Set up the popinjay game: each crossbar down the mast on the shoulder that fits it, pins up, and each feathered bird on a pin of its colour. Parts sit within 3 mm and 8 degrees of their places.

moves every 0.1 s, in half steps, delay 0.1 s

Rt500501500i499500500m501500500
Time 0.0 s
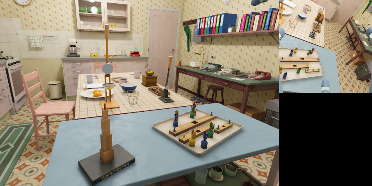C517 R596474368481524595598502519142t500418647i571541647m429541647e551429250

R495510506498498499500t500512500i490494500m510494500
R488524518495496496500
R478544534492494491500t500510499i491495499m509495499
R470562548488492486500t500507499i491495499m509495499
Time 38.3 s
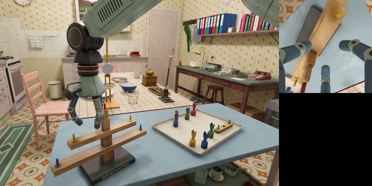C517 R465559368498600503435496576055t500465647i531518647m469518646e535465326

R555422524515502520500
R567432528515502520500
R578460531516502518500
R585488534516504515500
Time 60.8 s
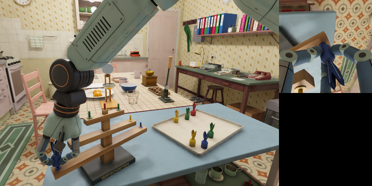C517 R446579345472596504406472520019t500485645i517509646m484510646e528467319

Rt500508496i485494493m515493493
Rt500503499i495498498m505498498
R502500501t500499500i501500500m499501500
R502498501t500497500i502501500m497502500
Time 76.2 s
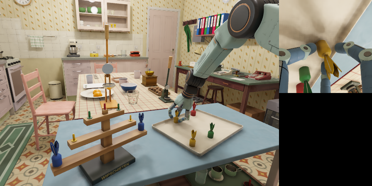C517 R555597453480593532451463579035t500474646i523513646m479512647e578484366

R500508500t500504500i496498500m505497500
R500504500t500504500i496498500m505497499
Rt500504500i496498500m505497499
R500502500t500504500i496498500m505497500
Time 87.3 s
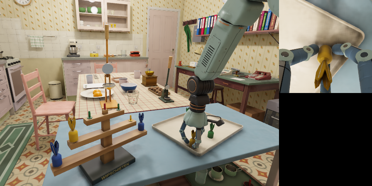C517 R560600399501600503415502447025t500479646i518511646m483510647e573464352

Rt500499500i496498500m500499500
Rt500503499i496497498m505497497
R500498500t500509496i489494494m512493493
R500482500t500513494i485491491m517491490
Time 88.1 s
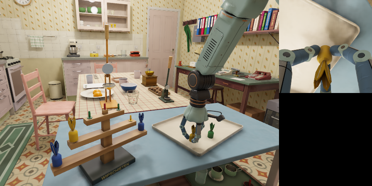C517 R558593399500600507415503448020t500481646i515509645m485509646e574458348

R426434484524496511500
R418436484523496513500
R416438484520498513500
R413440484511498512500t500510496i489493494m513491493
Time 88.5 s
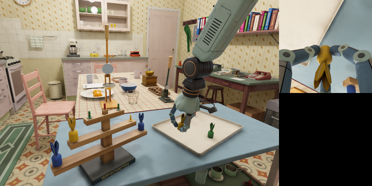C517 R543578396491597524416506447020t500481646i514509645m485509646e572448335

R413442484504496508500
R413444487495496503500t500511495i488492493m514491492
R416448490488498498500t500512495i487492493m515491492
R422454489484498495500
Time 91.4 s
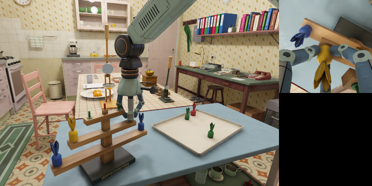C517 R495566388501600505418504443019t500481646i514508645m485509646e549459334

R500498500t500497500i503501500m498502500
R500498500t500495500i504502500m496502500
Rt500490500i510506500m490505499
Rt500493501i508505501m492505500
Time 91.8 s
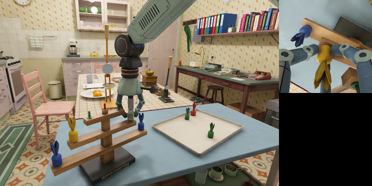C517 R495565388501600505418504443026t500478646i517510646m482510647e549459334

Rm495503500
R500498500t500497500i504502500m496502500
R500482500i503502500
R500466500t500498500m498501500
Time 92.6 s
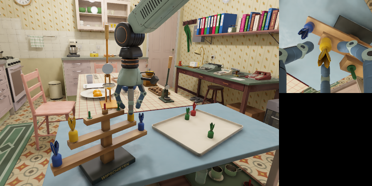C517 R495556388501600505418504443047t500468647i527516646m473516646e551455332

R546458539512524514500
R568488562515532517500
R578506572516536518500
R580514573517538521500
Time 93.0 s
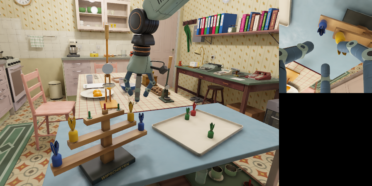C517 R503547396493599513409499458047t500468647i527516646m473516646e560449329

R578518569518540522500
R577520567518544522500
R576522568515544522500
R577522571514544521500
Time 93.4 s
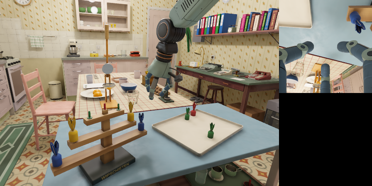C517 R520551412484594529402487486047t500468647i527516646m473516646e569446331

R577524571511546522500
R576524568507548521500
R576522568504546521500
R575522570501544518500
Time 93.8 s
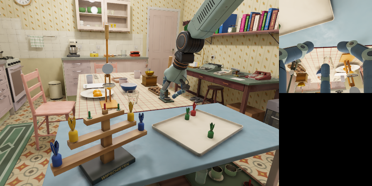C517 R537556428481589542406471519047t500468647i527516646m473516646e574448337

R577524571496546518500
R577522571494546518500
R577522571492544517500
R574522571488542516500
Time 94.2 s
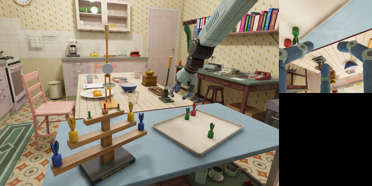C517 R554560444484587546423459550047t500468647i527516646m473516646e579455346

R572522570486540514500
R569522565486536512500
R564522558487532510500
R557522553489528507500
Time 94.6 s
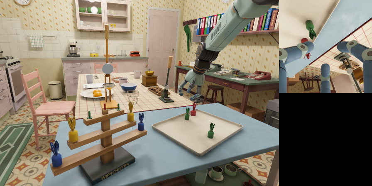C517 R569565459487590541447459574047t500468647i527516646m473516646e585467357

R551524551491524505500
R545524546492520507500
R541526538493518505500
R535526533495514503500
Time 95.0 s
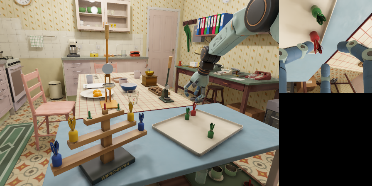C517 R581570470489593535464463586047t500468647i527516646m473516646e590481366

R524528524495510503500
R514526514498508503500
R505516507
hold
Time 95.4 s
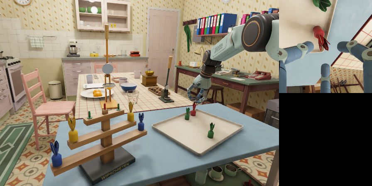C517 R587576475490594532472466590047t500468647i527516646m473516646e593493371

hold
R500500500
R500504500
R499518504
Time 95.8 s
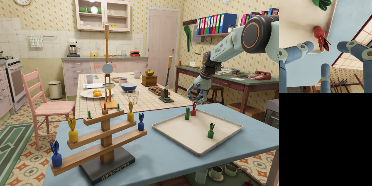C517 R587577475490594533473466590047t500468647i527516646m473516646e593493371

R499536507
R498552509
R498558509
R498562506
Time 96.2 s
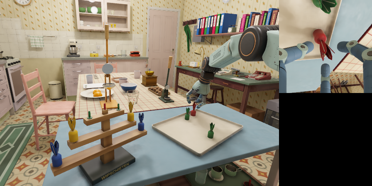C517 R587585477490594533473466590047t500468647i527516646m473516646e593499373

R499558504t500505500i496497500m504498500
R499546504
R499536502t500505500
R499522502t500505500i496498500m504498500
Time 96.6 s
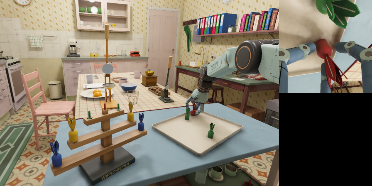C517 R586597478490594533473466590040t500473647i524514646m476514646e593509375

R499510502t500505500i496498500
R500504500t500505500i496498500m504498500
Rt500505500i496498500m504498500
Rt500505500i496498500m504498500
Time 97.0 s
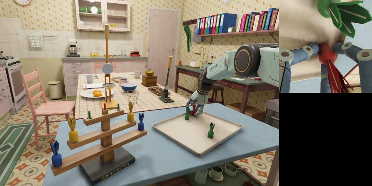C517 R586599478490594533473466590030t500479647i520512646m479512646e593512375

Rt500501500i499499500m501500500
Rt500506497i492495496m507496496
R500502500t500511494i485491492m514491492
Rt500515492i481489489m518489490
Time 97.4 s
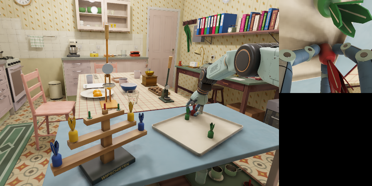C517 R586599478490594533473466590026t500481646i518511646m481511646e593511375

Rt500514493i482490490
R500490500t500513494m517491492
R500472500i483490491
R498448499501498498500
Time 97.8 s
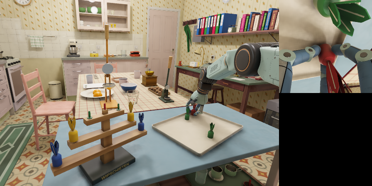C517 R586598478490594533473466590024t500482646i517510645m482510645e593511375

R495428496504496498500
R489414488507492498500
R481406479507490498500
R468408470507490498500
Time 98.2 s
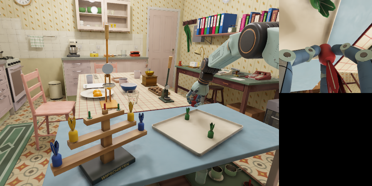C517 R585582476490593536469462587024t500482646i517510645m482510645e592497372

R460418460507490498500
R452430454507488498500m518492491
R444440448507488498500
R438450440508486499500
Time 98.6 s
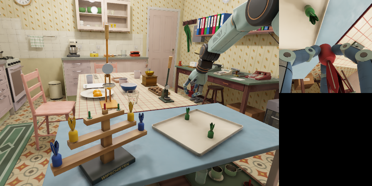C517 R575565467488591541461458582024t500482646i518510646m482510645e588476363

R431458433507484501500
R429464431506486499500
R428470430506486499500
R423476426503484500500
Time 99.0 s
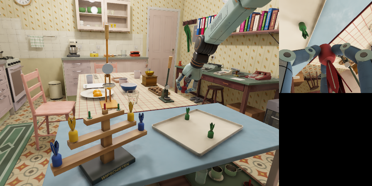C517 R560556453484588545452453574024t500482646i518510646m482510645e582460351

R423478426502482501500
R422478428500482500500
R423478429498482499500
R423478429498482499500
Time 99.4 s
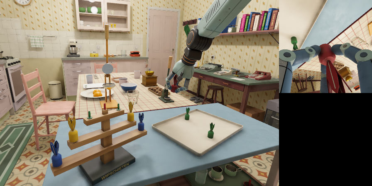C517 R543551437479587544443452567024t500482646i518510646m482510645e578450340

R423478429497482498500
R423478429494482498500
R423478429491482498500
R423478429490482497500
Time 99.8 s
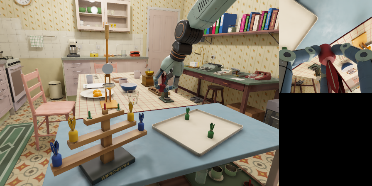C517 R527546421475589539434455560024t500482646i518510646m482510645e574444331

R423476429491482495500
R423478429489484494500
R422478428488484496500
R422478428488484496500
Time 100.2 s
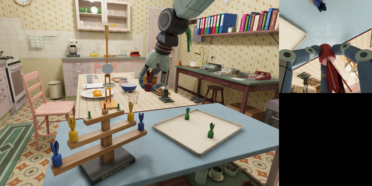C517 R510541405474592529425462554024t500482646i518510646m482510645e571442325

R422478428488484493500
R423482429488484493500
R422484428489486494500
R423488429489488494500
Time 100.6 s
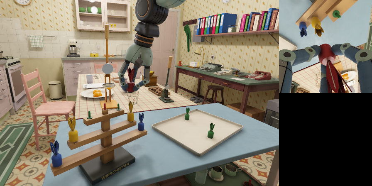C517 R493537389476595519417470547024t500482646i518510646m482510645e565442322

R428494433489488494500
R441504446491490495500
R459514462494494498500m518493492
R478518480
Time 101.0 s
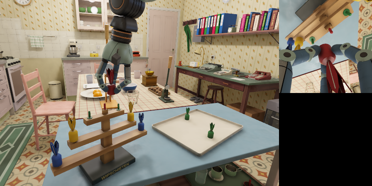C517 R479536376479597511413477543024t500482646i518510646m482510645e558444320

R492510494500498500500
R498502499
hold
hold
R493506489498500506500
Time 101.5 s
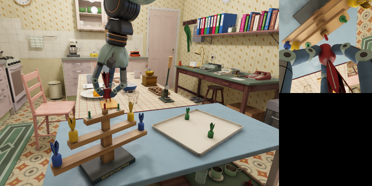C517 R477538374480597510412477542024t500482646i518510646m482511645e556445320

R488514480497500508500
R492520484498500506500
R498522493i482491490m517492491
R501524498
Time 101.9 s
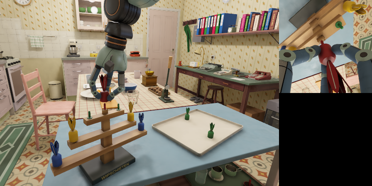C517 R475541371476597509413474542024t500482646i518510646m482511645e556445320

R500522500
R499522502
R500520500
R500512500
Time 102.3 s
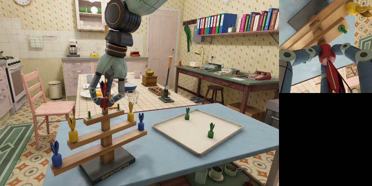C517 R475546371475597509413474542023t500482646i518510646m482511645e555446321

R500504500
hold
hold
R500498500t500506497i490496496m509496496
Rt500501500i499500500m501500500
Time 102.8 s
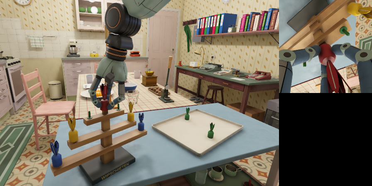C517 R475547371475597509413474542024t500482646i518510646m482511645e554447321

R500496500t500498500i502501500m498501500
Rt500496500i503501500m497502500
Rt500488500i508504500m492505500
Rt500489500i509505500m491505500
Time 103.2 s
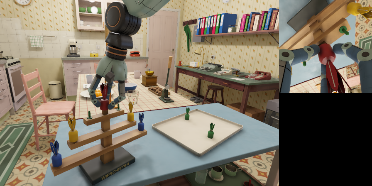C517 R475547371475597509413474542031t500478646i521512646m479512646e554447321

Ri506503500m495503500
Rt500497500
Rm500500501
hold
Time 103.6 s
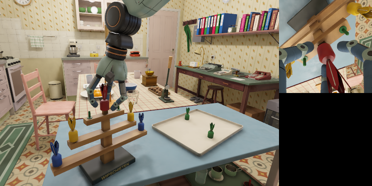C517 R475547371475597509413474542048t500468646i528516646m473516646e554447321

hold
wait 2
R499482502i500501500
R499464504t500503499i495498499m506496498
R499452504t500502501i498499501m502499500
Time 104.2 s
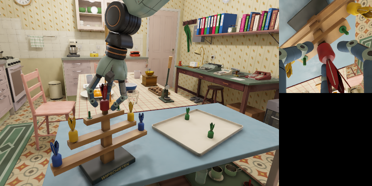C517 R475545371475597509413474542048t500468646i528516646m473516647e555446321

R498448506t500505499i494496498m507496498
R498438506500502500500t500499500i501500500m499500500
R503432512502506501500t500499501i501501501m498501501
R528450532505510504500t500499501
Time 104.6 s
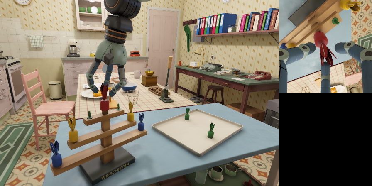C517 R475534372475597509413474543038t500472646i523513645m478513645e557444319

R555480553508514506500
R570504566509518507500
R576522568511522509500
R576534568511524509500
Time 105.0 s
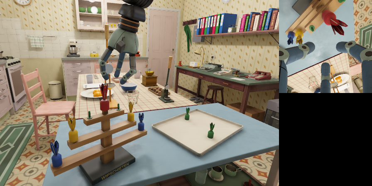C517 R485528383472595516419468550043t500470647i526515647m475515647e564441318

R576536565511524506500
R574538564511524506500
R576540565511526506500
R576540565509526507500
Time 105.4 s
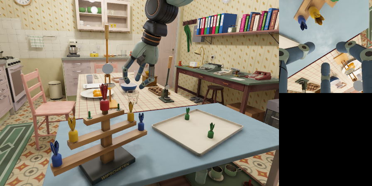C517 R501535398471591528431459560043t500470647i526515647m475515647e570440320

R576540565508526506500
R576540565508528503500
R576540565506528502500
R576540565503528502500
